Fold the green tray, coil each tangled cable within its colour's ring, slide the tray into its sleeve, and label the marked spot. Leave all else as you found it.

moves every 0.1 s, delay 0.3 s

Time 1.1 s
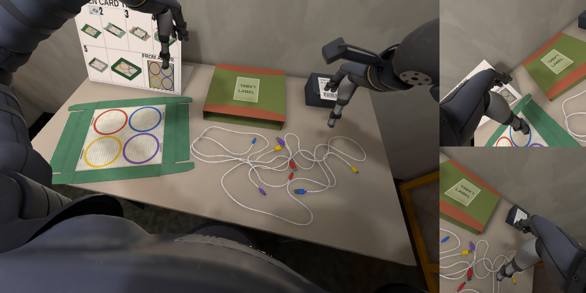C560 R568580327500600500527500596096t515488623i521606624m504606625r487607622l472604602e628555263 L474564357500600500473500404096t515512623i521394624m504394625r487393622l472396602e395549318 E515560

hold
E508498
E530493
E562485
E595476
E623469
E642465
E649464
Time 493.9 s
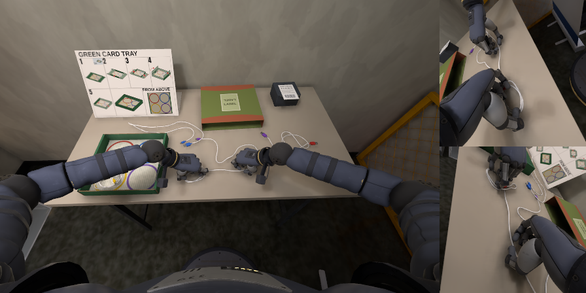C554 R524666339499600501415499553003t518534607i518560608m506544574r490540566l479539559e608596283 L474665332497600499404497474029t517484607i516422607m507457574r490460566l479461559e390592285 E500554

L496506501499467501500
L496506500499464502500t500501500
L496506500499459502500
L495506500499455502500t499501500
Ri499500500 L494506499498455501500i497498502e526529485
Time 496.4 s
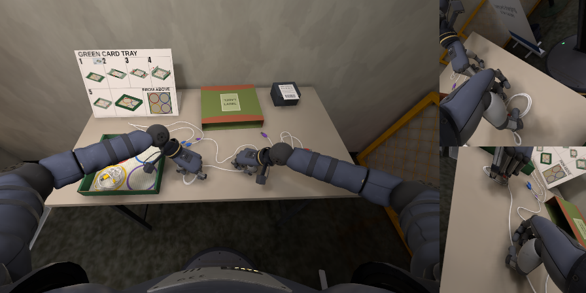C554 R524666339499600500415499553003t517534606i518560608m506544574r490540566l479539559e608596282 L473660330496600503413495549029t516484607i516422608m507457574r490460566l479461559e401590296 E500554

Ri499502501 L500504500500540501500
L500503500500523501500
L500501500500508501500
hold
R500502500 L499500500500500500500
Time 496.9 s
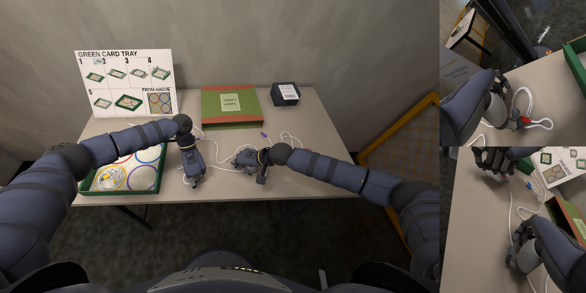C554 R524666339499600500415499553003t517534606i518560608m506544574r490540566l479539559e608596282 L474662330500600504474496596029t516484607i516422608m507457574r490460566l479461559e415589305 E500554

Ri499501501
L500501501500502500500
L500501504500512500500e510495507
L499501507500525500500e518492511
L500502510500536500500e526492513
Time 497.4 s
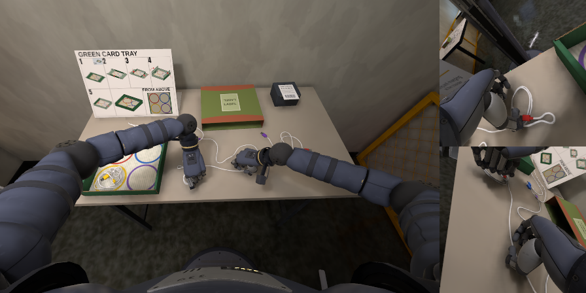C554 R524666339499600500415499553003t517534606i518560608m506544575r490540566l479539559e608596282 L474662330499600504481496598029t516484607i516422608m507457574r490460566l479461559e417589306 E500554

Rt501500500 L499504510500539500500
L499509508500528500500
L500513503500510500500
L500511500500488500500
L500505499500469500500
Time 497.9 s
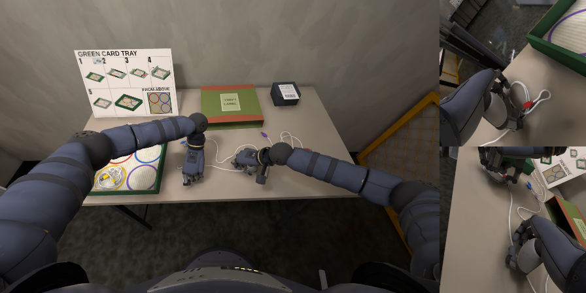C554 R524666339499600500415499553003t517534606i518560608m506544575r490540566l479539559e608596282 L473662334502600504528496596029t516484607i516422608m507457574r490460566l479461559e426586310 E500554

L499504498500454501500t501501500i500500501
L498504498500446501500e467508485
L498504498500443500500t504501500e461507481
L498504498499443499500e458508476
L498504498499445499500t504502500i499498502e458508473
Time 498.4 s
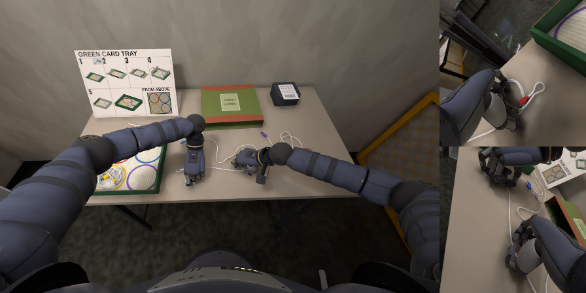C554 R524666339499600500415499553003t518534606i518560608m506544575r490540566l479539559e607596282 L474665334499600505490495599028t513483607i516423607m507457574r490460566l479461559e421589307 E500554

L497504497499447500500t504502500i499497502
L497504497499450500500t505502500
L498504497500454499500
L498504497500459499500i499496502
Ri499502502 L498504497499463499500
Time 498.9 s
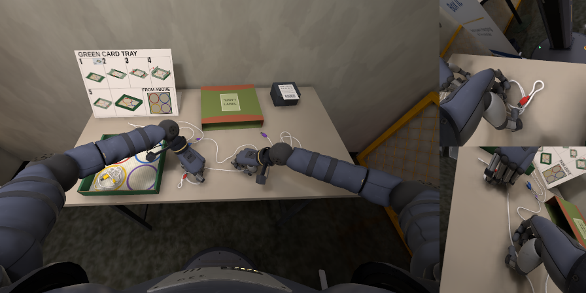C554 R524666339499600500415499553003t518534606i518560608m506544575r490540566l479539559e608596282 L473666334496600503417495555028t515483607i516424607m507457574r490460566l479461559e404592297 E500554

L499504497499466500500
L499504497500469500500e488500487
L499504497500471500500
L499504498500472500500t501502500i499497502
L499505498499472500500
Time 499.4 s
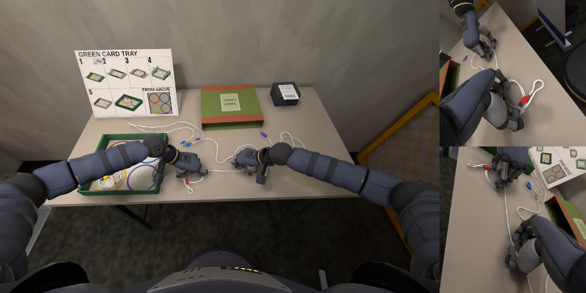C554 R524666339499600501415499553003t518534606i518560608m506544575r490540566l479539559e608596283 L473665332495600499402495482029t517484607i516423607m507457574r490460566l479461559e391592285 E500554

L498505498499470500500
L498505497499468500500t501501500
L498505497500465500500i498497502
L498505497500461500500
L498505497500457500500t501501500
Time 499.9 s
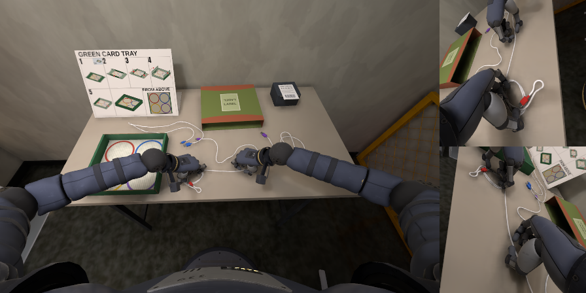C554 R524666339499600501415499553003t518534606i518560608m506544575r490540566l479539559e608596283 L473665332497600497419496441030t517485607i516422607m507457574r490460566l479461559e389596279 E500554

L499505496499457500500
L499503496499462501500t501500500
L500496498499478501500
Ri499501501 L501489499500497501500e501498505
L500487501500522500500t499500500i500501500
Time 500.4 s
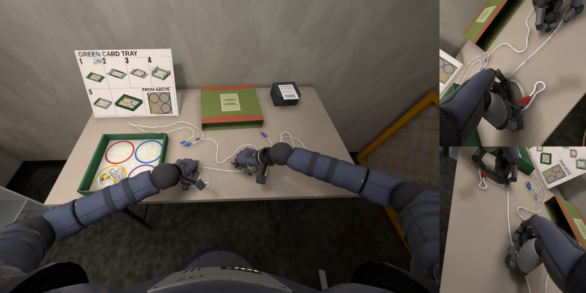C554 R524666339499600501415499553003t518534606i518560608m506544575r490540566l479539559e608596283 L473665330500600496475496403030t516484607i516421608m507457574r490460566l479461559e397611268 E500554

L498490501500542500500i500503499
Ri499502501 L498494501500549500500i500503498
L499497501500548499500
L500498501499543499500i500500499
L500499502499539499500
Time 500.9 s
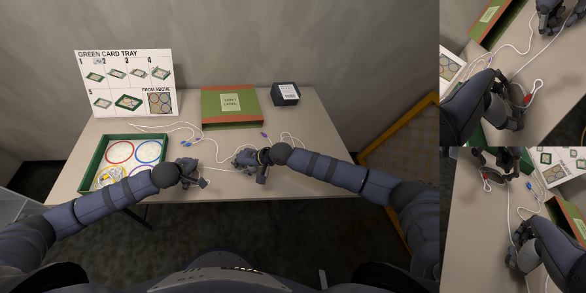C554 R524666339499600500415499553003t518534606i518559608m506544575r490540566l479539559e608596282 L473661329497600496455496411030t516484607i516421609m507457574r490460566l479461559e391604272 E500554

L501499502500536499500
L501499501500535499500
L501499500500535499500
L501500501500537499500
L501500500500541500500
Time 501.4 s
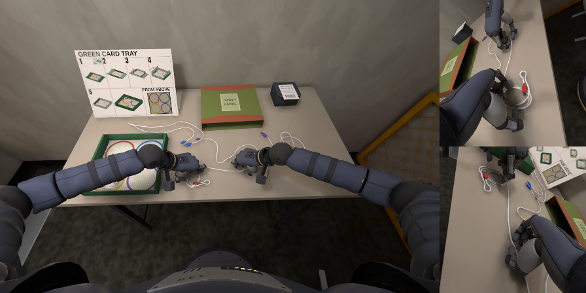C554 R524666339499600500415499553003t518534606i518560608m506544575r490540566l479539559e608596282 L473661330495600498409495460030t516484607i516422607m507457574r490460566l479461559e388593281 E500554

L501500500500546500500
L501500500500550500500
L501500500500553500500
L501501500500554500500
L501502500500554500500e539494527
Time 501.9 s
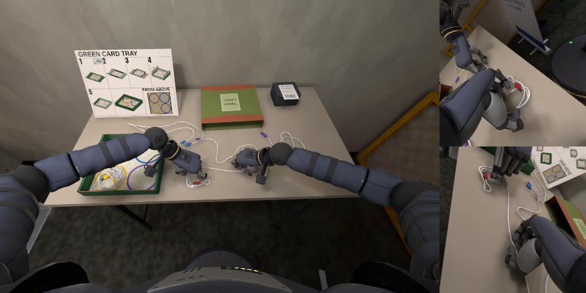C554 R524666339499600500415499553003t518534606i518560608m506544575r490540566l479539559e608596282 L473660330496600502408496539030t516484607i516422607m507457574r490460566l479461559e399590294 E500554

L501503500500548501500
Ri499502502 L500504500500539501500
L500504499500523501500
L499502500500509500500
hold
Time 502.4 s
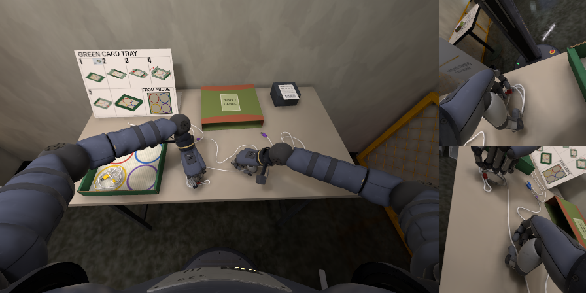C554 R524666339499600500415499553003t518534606i518560608m506544575r490540566l479539559e608596282 L474661330500600504469496595030t516484607i516422607m507457574r490460566l479461559e414589304 E500554

hold
Ri499503502 L504502507500511501500
L507504513500521501500
L507509512500517500500
L503514506500505500500
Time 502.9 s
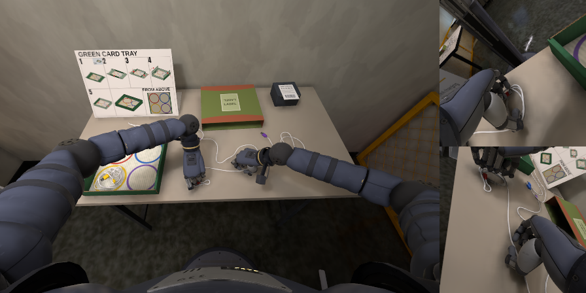C554 R524666339499600500415499553003t518534606i518560608m506544575r490540566l479539559e608596282 L474662330500600504490496599030t516484607i516422607m507457574r490460566l479461559e418589306 E500554

L500511501501487500500
L499505500501470500500t500499500i500500501e482504493
L499505499500457500500e471506488
R500503500i499502501 L499505499500450500500e464509482
L499505498500447500500i499499503e459509476
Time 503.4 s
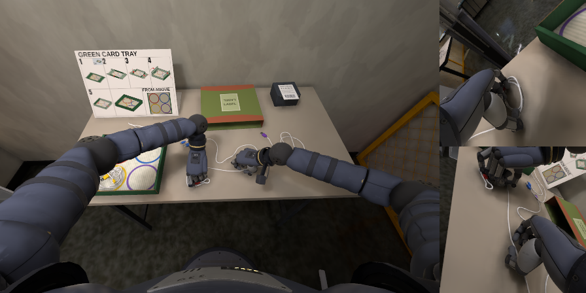C554 R524666339499600501415499553003t518534606i518560608m506544575r490540566l479539559e607596283 L476665334500600504503496600030t515484607i516422606m507457574r490460566l479461559e426589309 E500554

L498505498501447500500t502501500i498498503e458507474
L497505498500450500500t503501500
Ri499501501 L497505499500453500500
L498505500500457500500i498496502
L498505500500460500500t502501500i498496502
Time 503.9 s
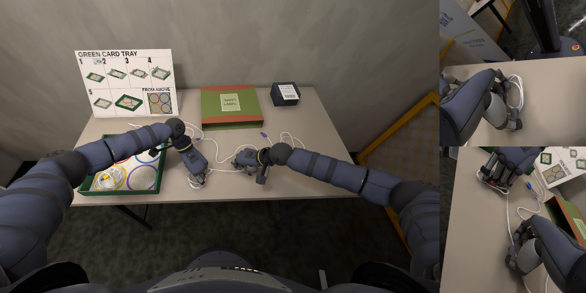C554 R524666339499600501415499553003t518534606i518560608m506544575r490540566l479539559e608596283 L475666333497600503427496568027t514483607i517424607m507457574r490460566l479461559e409592300 E500554

L497505500500464500500t502502500
L497505499500467500500
L497505499500470501500i499497503
L497505499500472501500
L497505500499473500500t502502500
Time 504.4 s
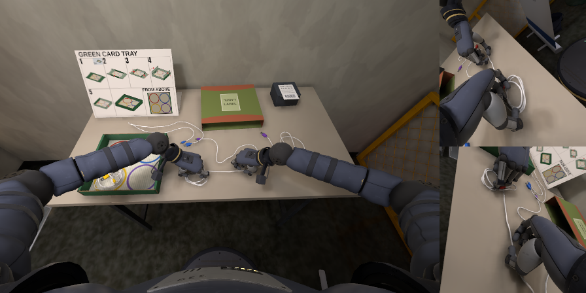C554 R524666339499600501415499553003t518534606i518561608m506544575r490540566l479539559e608596283 L475665332497600500400497496029t516483607i516422607m507457574r490460566l479461559e393593286 E500554

Ri500500501 L496505501499472501500i498498502
L496506500499471501500
L496506499499470501500t501501500
L495506499499468501500
L495506499499465501500t501501500e509522481
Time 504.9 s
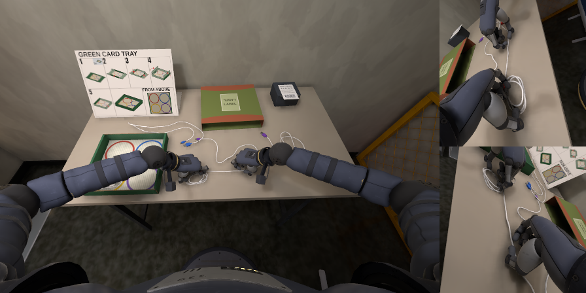C554 R524666339499600501415499553003t518534606i518561608m506544575r490540566l479539559e608596283 L474665332497600498411497454030t517484607i516422608m507457574r490460566l479461559e390596281 E500554

L495506498499460501500
Ri499500501 L495506497499457501500
L495506497499457501500t500501500i499499501
L496504497498462501500
Ri500500501 L498497498498478501500
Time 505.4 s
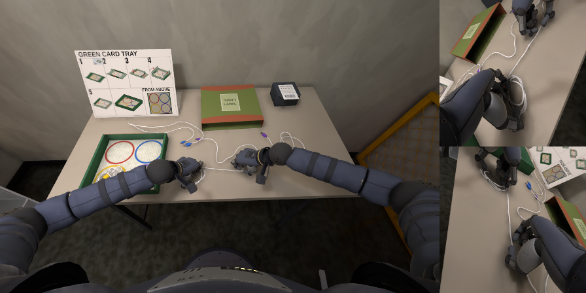C554 R524666339499600501415499553003t518534606i518560608m506544575r490540566l479539559e607596283 L474665331499600497452497412030t517484607i516421608m507457574r490460566l479461559e393606271 E500554

L499490499499498501500t500500499i499500501e499497505
L499487501500524500500t499499500
L498490501500543500500i500502499
L499494500500550500500
Ri499501501 L500497501500549499500
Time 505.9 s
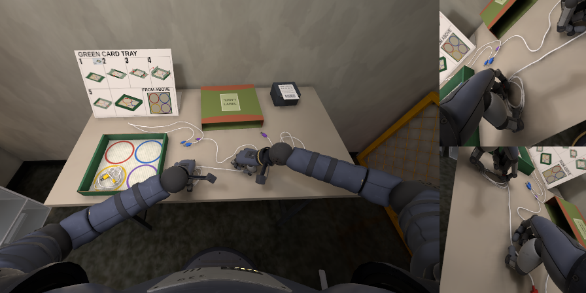C554 R524666339499600500415499553003t518534606i518559608m506544575r490540566l479539559e607596282 L473663329500600496496496400031t517485607i515420609m507457574r490460566l479461559e402615266 E500554

L501498501499545499500
L501498501499540499500
L501499501500537499500
L500499501500536499500
L500499501500536499500
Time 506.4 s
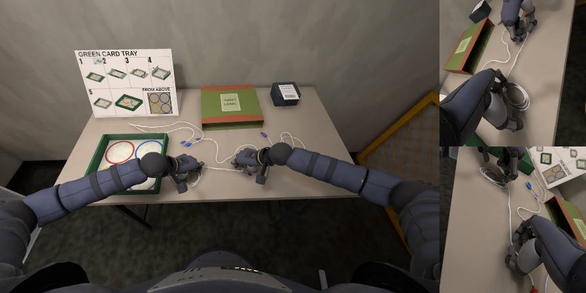C554 R524666339499600500415499553003t518534606i518559608m506544575r490540566l479539559e608596282 L473661329496600497420495441029t516484607i516422608m507457574r490460566l479461559e388596278 E500554

L501500501500537499500
L502500500500541500500
L501500500500546500500
L501500500500551500500
Ri499501501 L501500500500554500500
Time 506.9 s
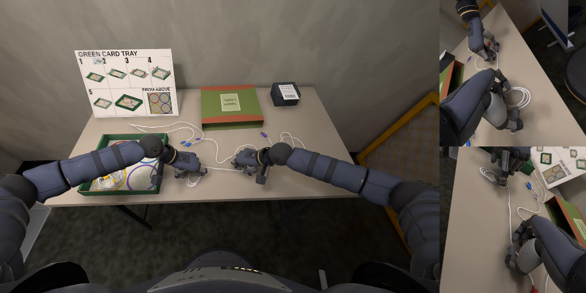C554 R524666339499600501415499553003t518534606i518559608m506544575r490540566l479539559e608596282 L473661330496600500400496504029t516484607i516422608m507457574r490460566l479461559e393591288 E500554

L502501500500555500500
L501502500500554500500e539494528
Ri499502501 L501503499500549501500
L500504500500540501500
L500503500500523500500
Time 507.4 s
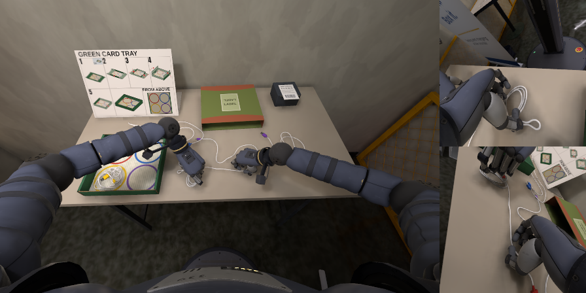C554 R524666339499600500415499553003t518534606i518559608m506544575r490540566l479539559e608596282 L474661330498600504445496583029t516484607i516422608m507457574r490460566l479461559e411590302 E500554

L500501500500508500500
hold
hold
Ri499501502 L502501504500508500500
L504502508500516500500
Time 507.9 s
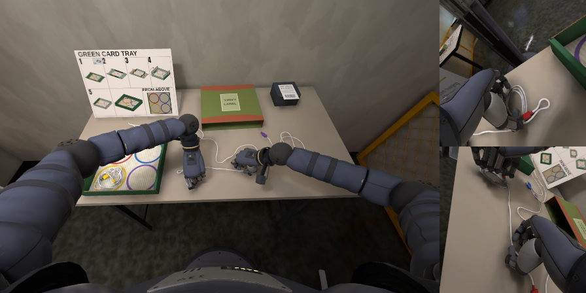C554 R524666339499600500415499553003t518534606i518560608m506544575r490540566l479539559e608596282 L474662330500600504489496599029t516484607i516422608m507457574r490460566l479461559e418589306 E500554

L505505511500520500500
L505508510500519500500
L503510506501512501500
L501510502501502501500
L499507500500485500500e495502498
